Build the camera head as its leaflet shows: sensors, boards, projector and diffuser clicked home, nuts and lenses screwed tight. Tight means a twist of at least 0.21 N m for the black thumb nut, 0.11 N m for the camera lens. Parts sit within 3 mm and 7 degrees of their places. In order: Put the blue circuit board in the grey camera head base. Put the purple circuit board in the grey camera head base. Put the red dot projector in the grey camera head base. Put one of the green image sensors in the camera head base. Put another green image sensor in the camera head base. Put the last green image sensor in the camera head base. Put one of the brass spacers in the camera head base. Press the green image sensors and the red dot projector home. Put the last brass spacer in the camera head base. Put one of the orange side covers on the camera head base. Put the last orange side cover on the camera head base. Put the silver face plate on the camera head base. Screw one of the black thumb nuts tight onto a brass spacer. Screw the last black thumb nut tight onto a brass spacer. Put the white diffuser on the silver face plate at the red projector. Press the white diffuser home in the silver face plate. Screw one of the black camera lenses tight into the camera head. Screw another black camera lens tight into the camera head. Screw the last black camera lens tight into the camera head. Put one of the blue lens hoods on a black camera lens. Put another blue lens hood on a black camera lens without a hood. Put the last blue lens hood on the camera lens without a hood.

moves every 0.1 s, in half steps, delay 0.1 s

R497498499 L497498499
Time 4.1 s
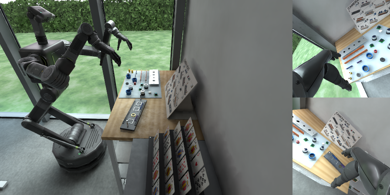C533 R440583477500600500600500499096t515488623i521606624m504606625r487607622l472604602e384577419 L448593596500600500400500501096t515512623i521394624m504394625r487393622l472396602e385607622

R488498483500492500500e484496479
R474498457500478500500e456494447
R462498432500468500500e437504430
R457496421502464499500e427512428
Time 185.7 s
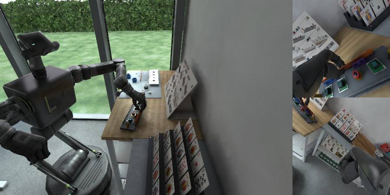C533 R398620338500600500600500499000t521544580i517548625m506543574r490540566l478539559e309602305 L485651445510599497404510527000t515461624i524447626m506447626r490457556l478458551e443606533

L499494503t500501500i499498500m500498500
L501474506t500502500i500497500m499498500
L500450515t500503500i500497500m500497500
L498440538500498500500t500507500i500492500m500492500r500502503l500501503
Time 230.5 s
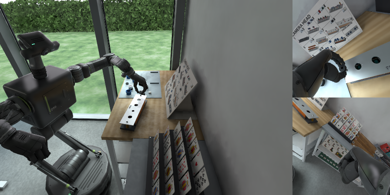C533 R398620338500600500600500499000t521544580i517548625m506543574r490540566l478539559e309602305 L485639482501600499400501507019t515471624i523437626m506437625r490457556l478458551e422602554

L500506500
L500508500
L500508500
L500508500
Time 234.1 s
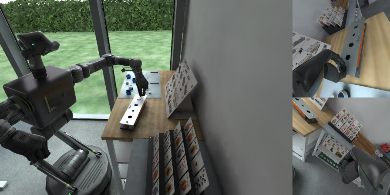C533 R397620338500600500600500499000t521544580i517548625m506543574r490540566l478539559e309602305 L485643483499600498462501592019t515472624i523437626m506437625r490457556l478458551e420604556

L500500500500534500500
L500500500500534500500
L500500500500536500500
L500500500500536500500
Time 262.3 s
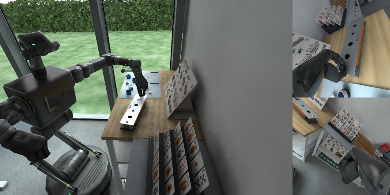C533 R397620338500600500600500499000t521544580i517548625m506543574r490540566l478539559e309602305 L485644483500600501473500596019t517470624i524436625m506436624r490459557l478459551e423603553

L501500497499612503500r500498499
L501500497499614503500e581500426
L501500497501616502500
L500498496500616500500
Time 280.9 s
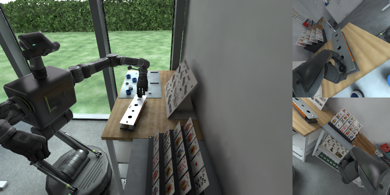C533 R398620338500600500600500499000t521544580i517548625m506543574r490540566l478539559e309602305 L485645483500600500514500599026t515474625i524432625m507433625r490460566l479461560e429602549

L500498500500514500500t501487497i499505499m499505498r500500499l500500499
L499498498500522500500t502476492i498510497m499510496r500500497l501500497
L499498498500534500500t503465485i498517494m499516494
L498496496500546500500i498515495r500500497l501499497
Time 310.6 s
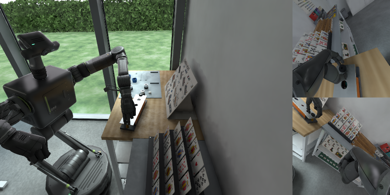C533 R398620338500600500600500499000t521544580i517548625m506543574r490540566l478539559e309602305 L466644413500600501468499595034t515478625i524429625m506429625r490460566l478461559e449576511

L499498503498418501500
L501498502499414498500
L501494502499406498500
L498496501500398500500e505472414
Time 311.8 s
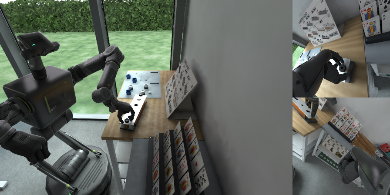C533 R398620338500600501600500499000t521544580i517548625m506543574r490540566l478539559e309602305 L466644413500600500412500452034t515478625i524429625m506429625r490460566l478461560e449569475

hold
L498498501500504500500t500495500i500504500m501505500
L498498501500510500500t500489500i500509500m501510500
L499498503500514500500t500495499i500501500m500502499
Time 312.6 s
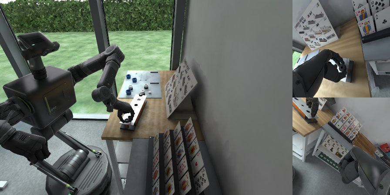C533 R398620338500600501600500499000t521544580i517548625m506543574r490540566l478539559e309602305 L466644413500600500405500470020t516469624i523435625m506435624r490460564l479461558e449569481

L501496502498596501500t501478492i499511497m500511496r500500497l500500498
L499496503498610501500t501479492i499510497m500510496r500500497l500500498e499512604
L499498503497614499500t502476491i498511497m500511496r500500497l500500498
L499498503499604498500t502472489i498513496m499513495l500499498e494526588
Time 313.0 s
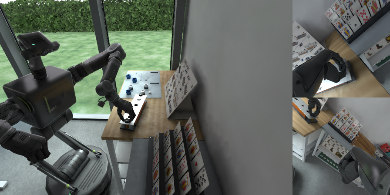C533 R398620338500600501600500499000t521544580i517548625m506543574r490540566l478539559e309602305 L466644413499600501406499534019t516469623i524435625m506435624r490460560l479461555e450571499

L498498501500598500500t503469486i498515495m499514494r500499497l500499498e490514566
L500498500500588500500l500499498
L500496500498580501500t502473489i498513496m500513495l500499498
L500498500498574501500t503470487i497515495m500514494r499499499e504532527
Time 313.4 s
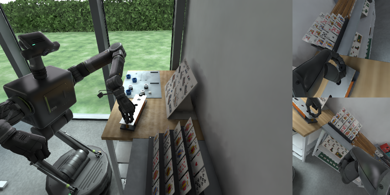C533 R398620338500600500600500499000t521544580i517548625m506543574r490540566l478539559e309602305 L466644413500600501446499584019t515469623i524436625m505435624r490459557l478459552e449575510

L500498500498574501500t503471487i498514495m500513494l500499499e506534517
L500498500497576499500t503471488m501512495r500499499
L497498499500578500500t503470487i498514495m501513495r500499499
L497498499500584500500t502470487r500499499
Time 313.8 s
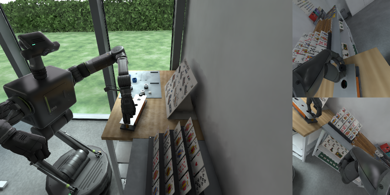C533 R398620338500600500600500499000t521544580i517548625m506543574r490540566l478539559e309602305 L466644413500600500494500600019t516469624i524436624m506436624r490458556l478458551e451584512

L497498499500596500500e525554453
L497498499500606500500t502471488i498513496m499512495
L496498500501612502500e523534410
L496498500501616502500
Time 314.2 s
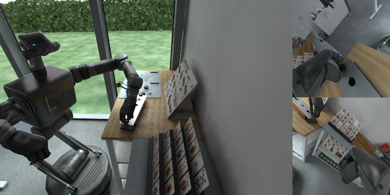C533 R398620338500600500600500499000t521544580i517548625m506543574r490540566l478539559e309602305 L467644413501600500557500582019t516469624i524436625m506435624r490457556l478458551e455594500

L496498500501616502500e511514385
L494498501502616499500t502473488
L494498501502616499500
L494498501503600501500e490498401
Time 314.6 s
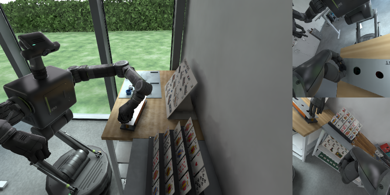C533 R398620338500600500600500499000t521544580i517548625m506543574r490540566l478539559e309602305 L467644413500600499598500518019t516469624i524436625m506436624r490457556l478458551e456596479

L494498501503560501500
Lt501471488i498513495
L495498502502506499500
hold
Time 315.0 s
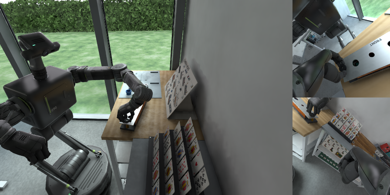C533 R398620338500600501600500499000t521544580i517548625m506543574r490540566l478539559e309602305 L467644413499600499598500483019t516470623i524436624m506436624r490457556l478458551e455596472

hold
L495498502502496499500t501474490i498512496m500510496
L495498502502486499500t500489497i499505499m500504499
L495498502502452499500t500501500i500499500m500499500
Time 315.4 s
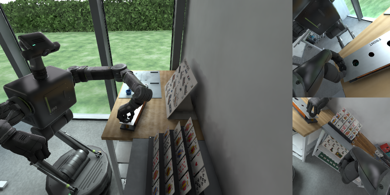C533 R398620338500600501600500499000t521544580i517548625m506543574r490540566l478539559e309602305 L467644413500600499599500484019t516470623i524436624m506436624r490457556l478458551e456596473

L495498502502418499500m500499500e508500571
L497498503503398501500t500501500i500498500m500498500
L498498505501392502500t501500500i500498500m500497500e499492604
L498498505500390500500t502503500i500495500m500495500r500500501
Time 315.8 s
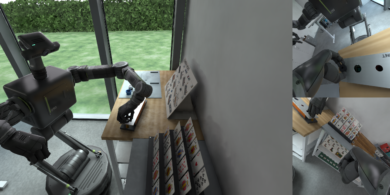C533 R398620338500600501600500499000t521544580i517548625m506543574r490540566l478539559e309602305 L466644412500600500592500539025t514474624i524434625m506434625r490457556l478458551e457596489

L495498504500390500500t501504500r500503503l500501501
L497498503500390500500t500504500i499497501m500497501r500502506l501502505e480468591
L497498503500392500500r500501504l500501504
L499496503498402501500t499501500r500500503l501501506e473438556
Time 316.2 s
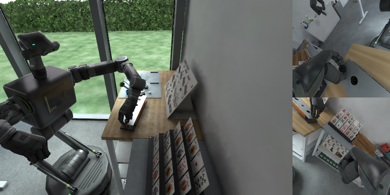C533 R398620338500600501600500499000t521544580i517548625m506543574r490540566l478539559e309602305 L466644413500600501541499591033t516478624i524429625m506430625r490460560l478460554e453589507

L496498502497412499500m501499500r500500502
L496498502499420498500r500500502l501501503e474420510
L496498502500426500500r500500502
L499496503500430500500r500500502l500500501
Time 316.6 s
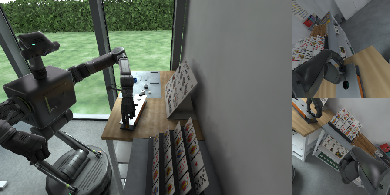C533 R398620338500600501600500499000t521544580i517548625m506543574r490540566l478539559e309602305 L466644413500600500482500598034t515478624i523429626m507429625r490460563l479461559e448575511

L499498503500430500500r500500502l500500501e491464480
L498498501500424500500r500500502e507502486
L498498501500416500500e521534479
L501498502499408498500
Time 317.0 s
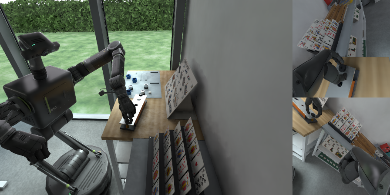C533 R398620338500600501600500499000t521544580i517548625m506543574r490540566l478539559e309602305 L466644413499600501437499577034t515478624i523429626m507428625r490460566l479461560e449573507

L501498502499400498500
L500496500499392498500
L500496500500390500500e502478394
L499498503503388501500
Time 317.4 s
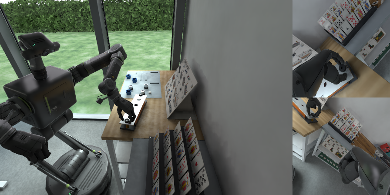C533 R398620338500600500600500499000t521544580i517548625m506543574r490540566l478539559e309602305 L466644413500600499402500519034t515478624i523429626m507428625r490460566l479461560e451572491

L499498503503388501500e492488391
L497500503503412501500e490492415
L499498503502454499500
hold
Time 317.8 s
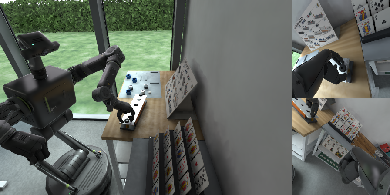C533 R398620338500600501600500499000t521544580i517548625m506543574r490540566l478539559e309602305 L466644412500600500411500455034t515478624i523429626m507428625r490460566l479461560e449570475

hold
hold
L496500502500504500500t500498500i500503500m500503500
L498500501500508500500t500492500i500505500m500509500
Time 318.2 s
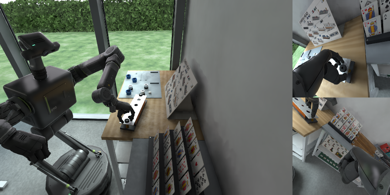C533 R398620338500600500600500499000t521544580i517548625m506543574r490540566l478539559e309602305 L466644413500600500412500453034t515478624i523429626m507429625r490460566l479461560e449570475

L498498501500514500500t500489500i500505500m500510500
L499498503500520500500i500506500m500505500
L499498503498530501500t500502500i500506500m500499499
L499498503498546501500t500494498i500504499m499506498
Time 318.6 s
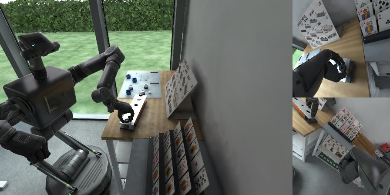C533 R398620338500600501600500499000t521544580i517548625m506543574r490540566l478539559e309602305 L466644413500600500407500463022t515472625i524435626m507434626r490460566l479461560e449569479

L499498503500574500500t502480493i499509496m499512495r500500497l500500498e503500565
L498498501500598500500t502476492i498510496m499513495l501500497
L496498502500610500500r500500497e500514601
L497498503498610501500t502476492i498511497m500512495r500500497l501499497
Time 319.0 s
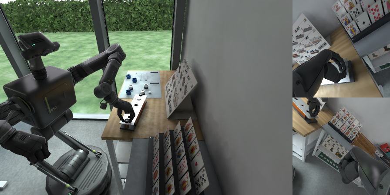C533 R398620338500600501600500499000t521544580i517548625m506543574r490540566l478539559e309602305 L466644413500600501401500516020t515471624i524436625m506436625r490460563l479461557e450571494

L499498503498604501500t502475491i498512496m500513495r500500497e492522589
L498498501498598501500t502472489i498514495m500515494r500500497l500500498e489514569
L498498501498588501500t503470488i498515495m500516493r500500497l500500498
L498498501497580499500l500500498
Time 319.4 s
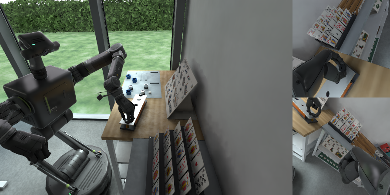C533 R398620338500600501600500499000t521544580i517548625m506543574r490540566l478539559e309602305 L466644413500600501435499576019t515470624i523436625m506436625r490460560l479460555e449574509

L498498501497574499500t503471488r500499498l500499498
L498498501500574500500t503473489i498512496m499514494l500499498e508532512
L498498501500576500500t502480493i499508497m499511496r499499498
L498498501500578500500t502478492i498510497r499499499l500499499
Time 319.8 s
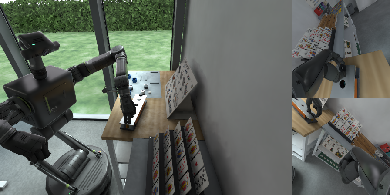C533 R398620338500600500600500499000t521544580i517548625m506543574r490540566l478539559e309601305 L466644413500600501481499598019t515470624i524436625m506436625r490459557l479459552e450581512

L498498501500584500500t502475491i498511497m500512495l500499499
L498498501500596500500t502474490i498511496m500513494r500498499e524554456
L498498501500606500500m500513495
L496498502500612500500e524536412
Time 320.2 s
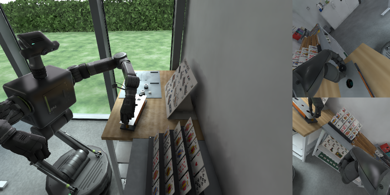C533 R398620338500600500600500499000t521544580i517548625m506543574r490540566l478539559e309603305 L466644413500600501541500591019t515471624i523437625m506437625r490458556l478458551e455593504

L496498502500614500500e517520398
L496498502500614500500
L496498502500616500500e503506382
L496498502502616499500
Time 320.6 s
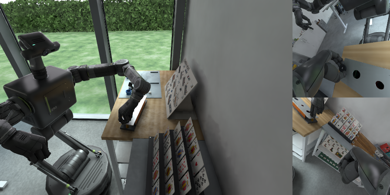C533 R398620338500600500600500499000t521544580i517548625m506543574r490540566l478539559e309602305 L466644413500600499596501527019t515471624i523437625m506437625r490457556l478458551e457596484

L496498502502600499500
L496498502502558499500
hold
L497498503504504498500
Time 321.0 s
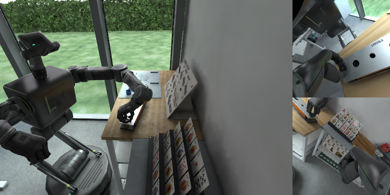C533 R398620338500600501600500499000t521544580i517548625m506543574r490540566l478539559e309602305 L466644413499600499598501483019t516471624i523437625m506438625r490457556l478458551e455597472

hold
hold
L496498502501496497500t500477492i499509497m500510496
L496498502501486497500t500490497i499504499m500504498e501490511
